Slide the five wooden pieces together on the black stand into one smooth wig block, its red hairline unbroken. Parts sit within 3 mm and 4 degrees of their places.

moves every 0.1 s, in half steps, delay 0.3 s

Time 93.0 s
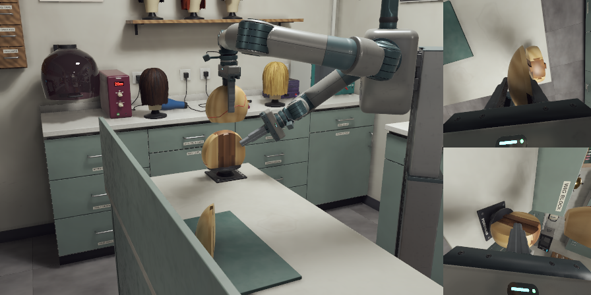C516 R519620680414550490450414494000e600595768 L507582668500600499467501595049e526509586

L501536507
L504534502
L504532500
L504526500
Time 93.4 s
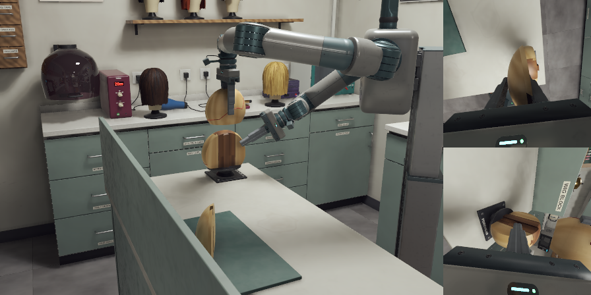C516 R519620680414550490450414494000e600595768 L506588673500600500463500593049e524513591

L503514499
hold
hold
hold
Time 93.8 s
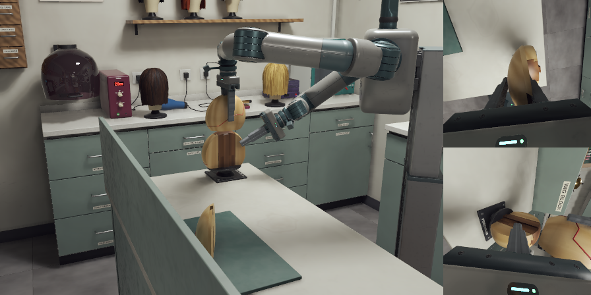C516 R519621680414550490450414494000e600595768 L506594673500600500463500593049e524516591

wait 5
R504496502 L504500500
L504504502
R505496503499500502500 L504506502
L504508502503500499500
R504498502 L504508502
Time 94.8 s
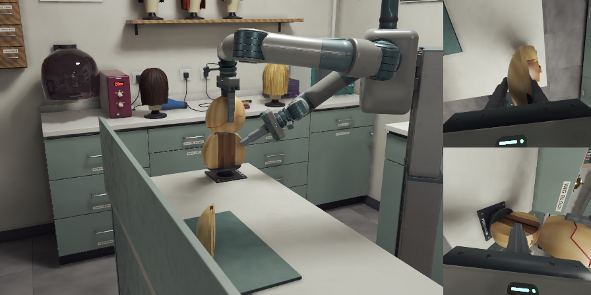C516 R519620680414550490450414494000e601595768 L506594673500600500463500593049e524516591

L502508501
L502508501
L502508501
L504508502
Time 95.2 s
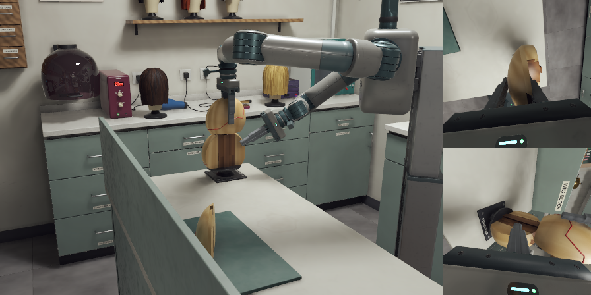C516 R520620681414550490451413494000e601595769 L507596673501600501463500593049e524518590

L504508500
L504508500
L504508500
L504508502
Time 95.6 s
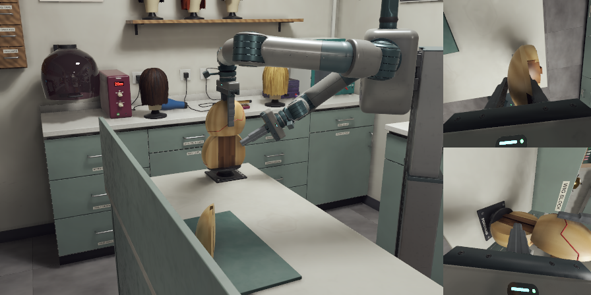C516 R520620681414550490451413494000e601595769 L506599673500600501463499593049e523519590

L504508502
L504508502
L504508502500496500500e498504508
L505508503500494500500e498504508
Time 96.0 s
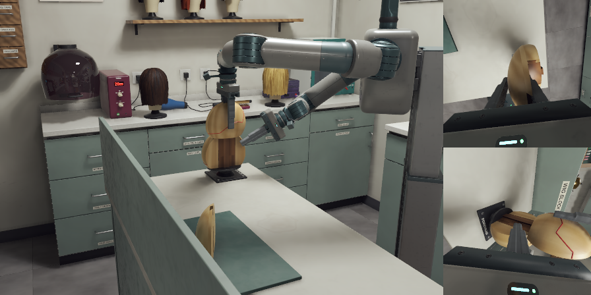C516 R520620681414550490451413494000e601595769 L506601673500600501463499593049e523520591

L506508501500492500500e499500506
L504508500e498508508
L502506501500500500500e498508508
L502502501500504500500
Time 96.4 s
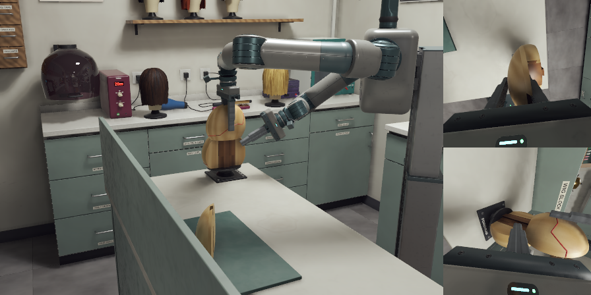C516 R520620681414550490451413494000e601595768 L507603674500600501461500592049e523521591

L502500501
hold
hold
hold
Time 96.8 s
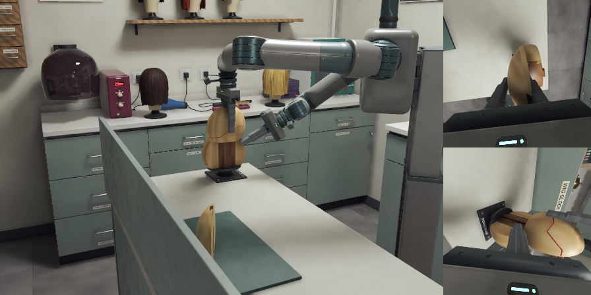C516 R520620681414550490451413494000e601595769 L507605674501600500461500592049e523521591

L503498499500500500517
hold
hold
hold
hold
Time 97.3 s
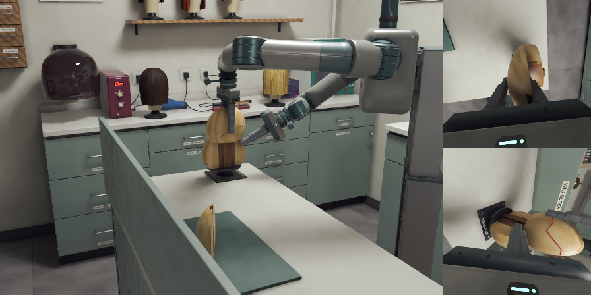C516 R520620681414550490450413494000e601595769 L507605674500600500461500592066e523521591

hold
R503502499 L502484501
R503516499 L504460502
R504530502500498500500 L502436501
R504536502 L503422499
R503536504500498500500 L503416499
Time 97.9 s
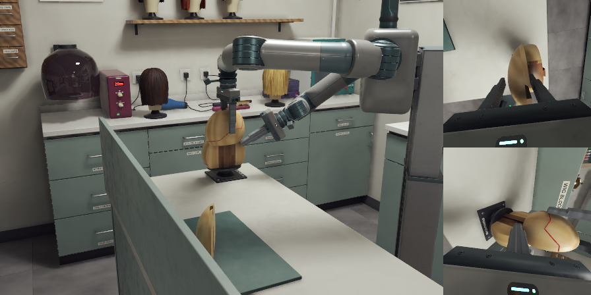C516 R520621681414550490451413494000e602596768 L507604674501600500461500592066e523520591

R504536502500498500500 L504416502
R504536502500498500500 L504426502
R506536501 L502440501
R506534501 L503460499
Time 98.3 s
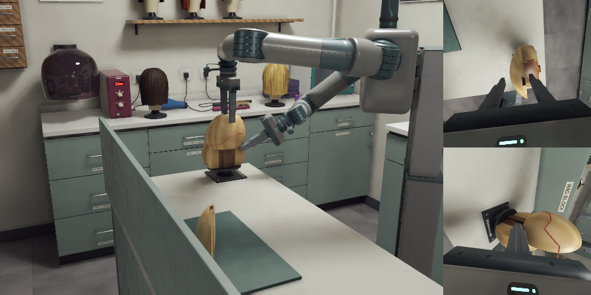C516 R520627681414550489450413494000e605598769 L507590674500600501461500592066e524513590

R506534501e510508503
R505532503 L504492500
R505528503
R507526503
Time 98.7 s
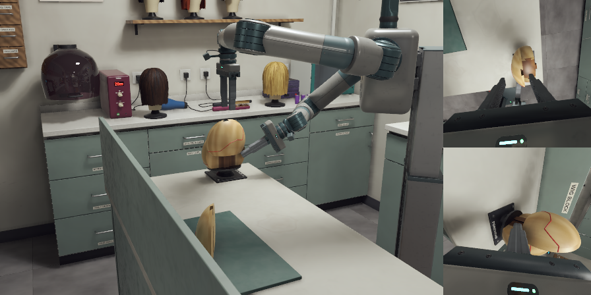C516 R521635681414550488450413494000e608601769 L507580674500600501461500592066e525509590

R507522503
R510518503
R510514503
R507508503
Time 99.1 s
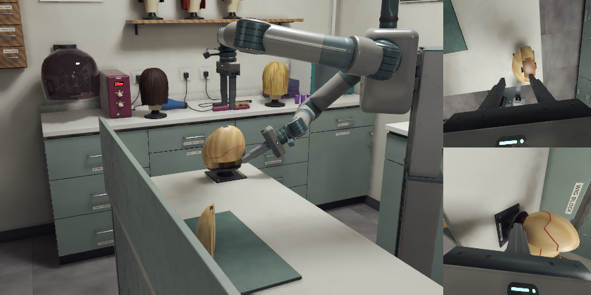C516 R521640682414550488450413494000e610603769 L507580674500600500461500592066e525509590

R507506503
R509506504
R511506505
R514502507
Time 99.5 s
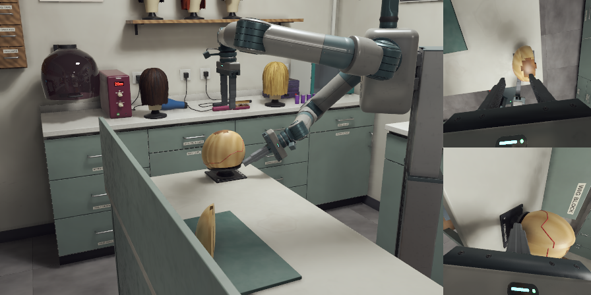C516 R523643682414550488450413494000e611604769 L507580674500600500461500592066e525509590

R522498509
R532492511
R543486516
R543486516
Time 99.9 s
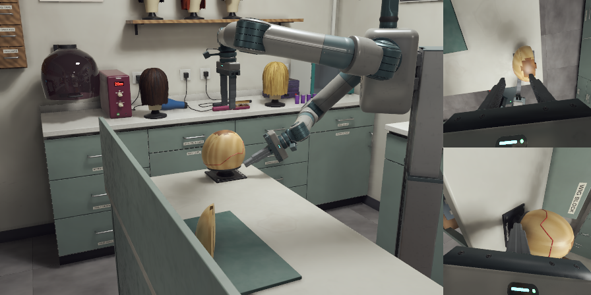C516 R524644683414550488450413494000e613605770 L507580674500600500461500592066e525509590

R533488514
R521492508
hold
hold
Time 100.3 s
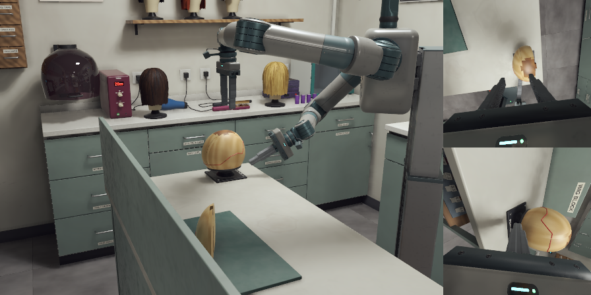C516 R531642686414550488450413494000e617605774 L507580674500600500461500592066e525509590

R503498499
hold
hold
R503492508500490500500 L500502473500494500500
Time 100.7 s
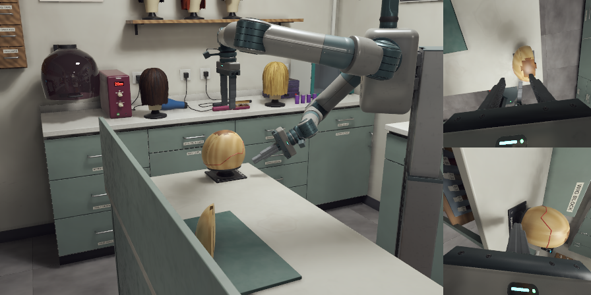C516 R533642686414550488450413494000e618605775 L507580674500600500461500592066e525509590

R500484518500482500500 L495506442500488500503e507500453
R499476530500472500500e500432578 L489510408500480500500
R497468534500464500500 L488510387500476500500
R496464540500460500500 L489512377500474500500
R497462543500462500500 L489514372500474500500
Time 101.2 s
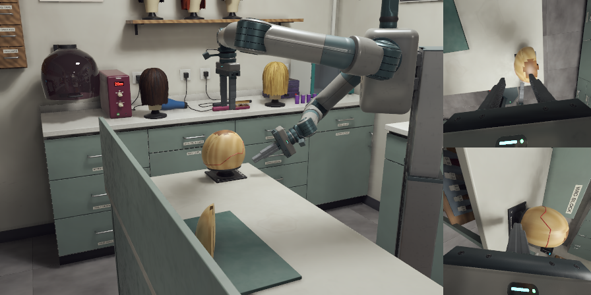C516 R533640689415550482451413490000e619599782 L506581668500600500457500590069e526509582

R493460546500468500500 L489514372500474500500
R488458548500474500500 L486514373498474499503
R480456550500482500500 L488514374498474499500e542516409
R474456550 L488514374497474501500e547512412
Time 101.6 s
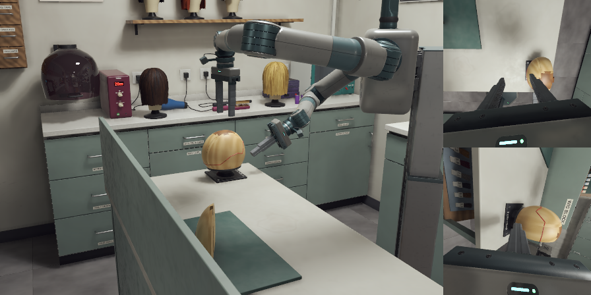C516 R532634696422550463455413479000e620582797 L503584645500600501443499582069e532512562

R470460539498496499500 L488512374499474502500
R466466524 L487514371498474499500
R460474505 L487514371498474499500
R454480489 L487514371498472499500
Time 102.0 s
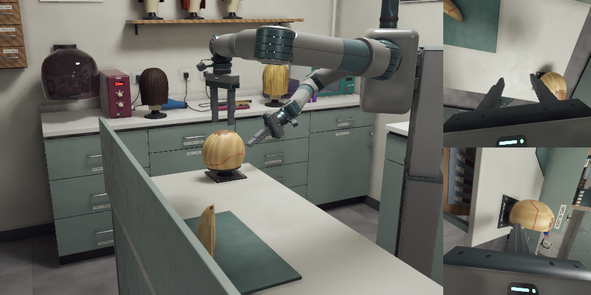C516 R528627705426550456457413474000e621569805 L500586622500600501430500572072e541515544

R452484479 L486514373499474502500
R451486476 L488514374499474502503e552518443
R459488478 L488514374500474500500e552516447
R470490483 L487512376498474499504e549512455
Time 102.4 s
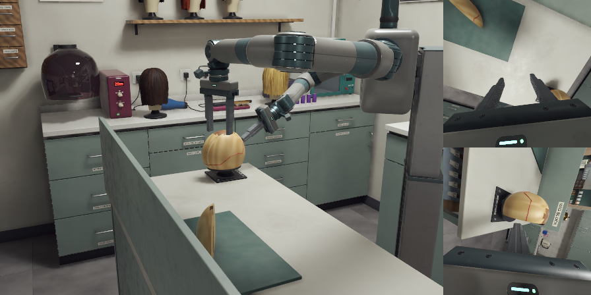C516 R520622705426550455457413475000e615565803 L497589599500600500419500558072e552519530

R484494492 L487512376497474501500
R495496497 L489512377497474501500
L490512375497472501500
L490512375499472502500
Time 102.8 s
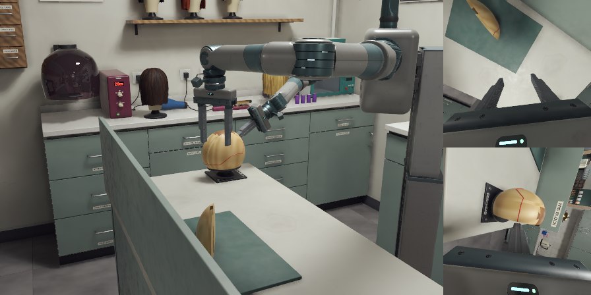C516 R512620701426550455457413474000e609563799 L494592575501600501410500544076e562522520

L488512374499474502500
L487514376499474502503
L487514376498474499500
L489514381498474499500
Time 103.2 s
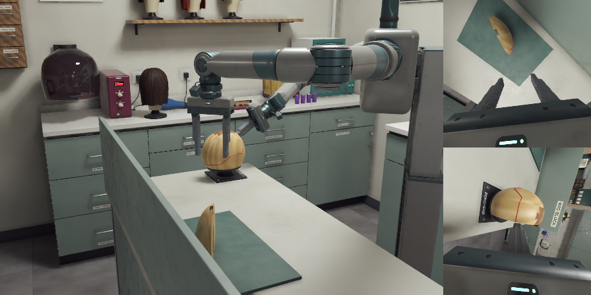C516 R512620701426550455457413475000e608563799 L492595552500600501404500528076e570525514

L490512397497478501500
L492516416497482501500
L495526442499488502500
L498536463499492502500
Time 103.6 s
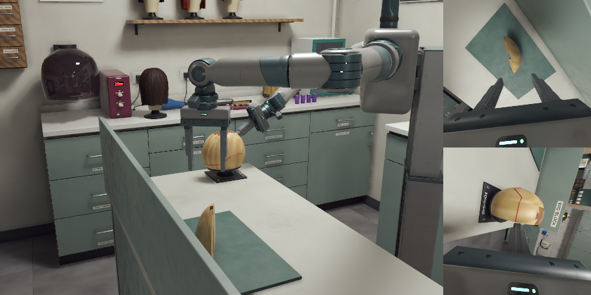C516 R512620701426550455457413475000e608563799 L489598530501600501401501512079e573527512

Re496500498 L500544482e491502505
L501544494
L502538501
L504530502
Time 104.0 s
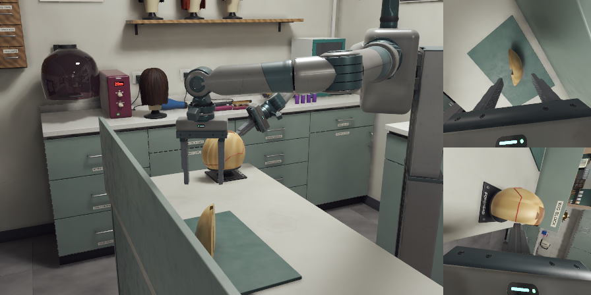C516 R512620701426550455457413475000e608563799 L488604519500600501400500505079e573528512

L504518502
hold
hold
hold
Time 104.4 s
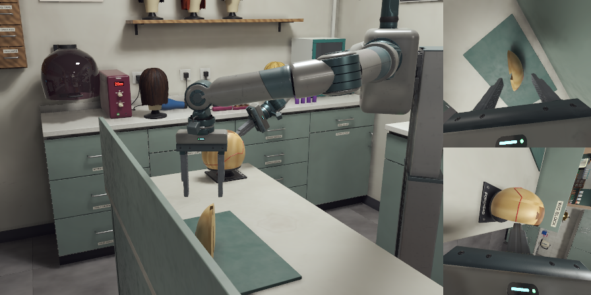C516 R512620701426550455457413475000e608563799 L488611519500600500400500505079e572529513

hold
hold
hold
L503496504
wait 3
L504522502
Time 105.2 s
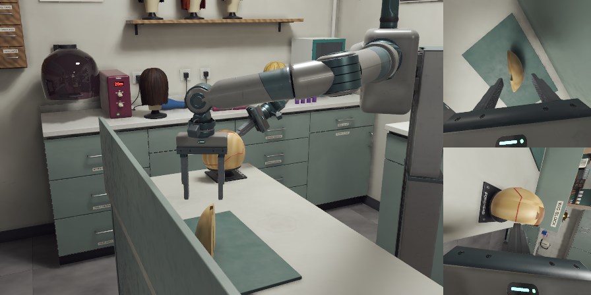C516 R512620701426550455457413475000e608563799 L488612519500600500400500505079e572529513

L503550504
L503580504
L503592504
L504594502
L504588502
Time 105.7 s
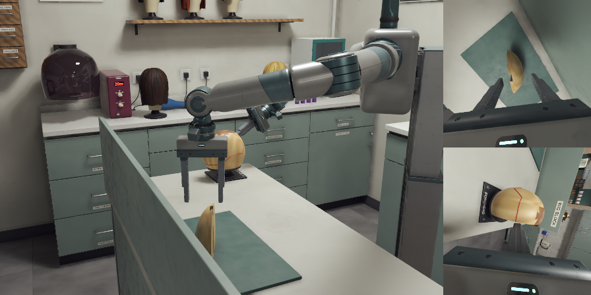C516 R512620701426550455457413475000e608563799 L488618519500600500400500505079e570531514

L504572500
L504556502
L502540501
L504530502
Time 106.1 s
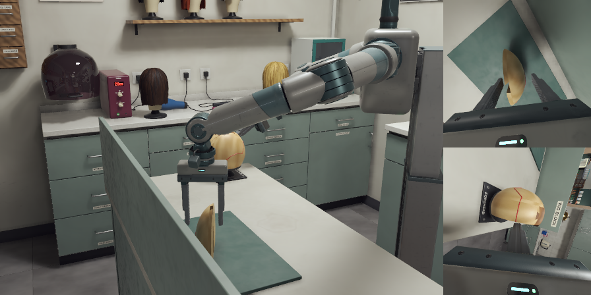C516 R512620701426550455457413475000e608563799 L488635519500600500400500505079e566535517

L502516501
L504506502
hold
L504496502500500500460
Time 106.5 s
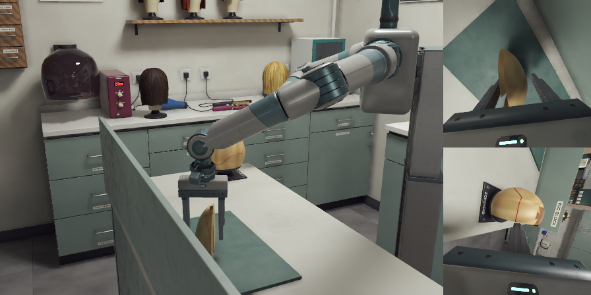C516 R512620701426550455457413475000e608563799 L488643519500600500400500505079e565537518

L502496501500500500460
L502496501500500500473
hold
hold
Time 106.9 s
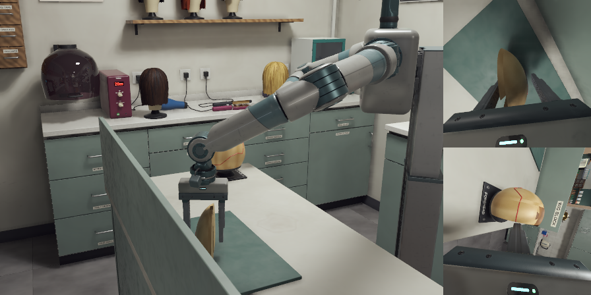C516 R512620701426550455457413475000e608563799 L488644519500600500400500504051e564538519

hold
L504470502e501486498
L504438502
L501400503
L504376502
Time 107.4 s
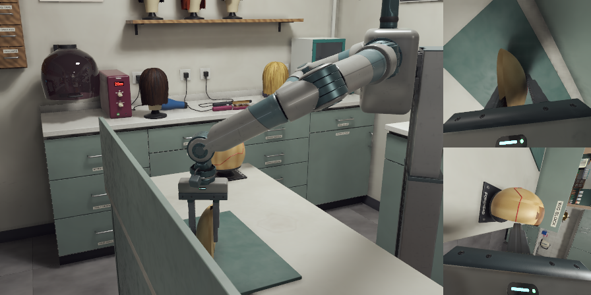C516 R512620701426550455457413475000e608563799 L488643519500600500400500505049e565537518

L504364502
L505364504
L504368515500502500500
L503374526500504500500
